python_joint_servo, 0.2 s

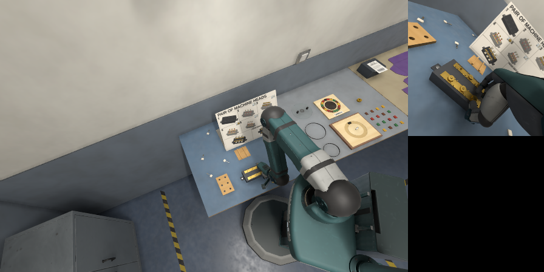R joints 51 87 129 -72 0, 248 -207 35, 0 0 -100, 63 -78 0, 11, tips 18 28 107, 17 66 108, 7 43 73. Torso joints 969. Base. Camera 337 203 1205, 25 -43 -87, -95 -29 -13
arm.servo_j([0.890, 1.516, 2.243, -1.262, 0.005])
arm.gripper.move(0.011)
arm.move_thumb(0.018, 0.028, 0.107)
arm.move_index(0.017, 0.066, 0.108)
arm.move_middle(0.007, 0.043, 0.073)
torso.move(0.969)
base.move(0.000, 0.000, 0.000)

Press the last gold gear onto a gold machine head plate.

arm.servo_j([0.917, 1.498, 2.288, -1.290, 0.027])
arm.gripper.move(0.013)
arm.move_thumb(0.018, 0.027, 0.107)
